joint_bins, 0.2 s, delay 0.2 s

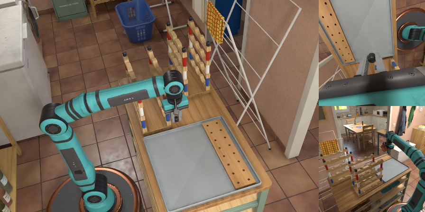R joints -8 -9 91 0 98 -101, 545 69 1133, 0 -1 -100, -95 -32 0, 20. Base. Camera 610 -987 2300, -9 70 -71, 100 4 -8

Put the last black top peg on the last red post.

112 122 125 128 137 144 3 128 128 128
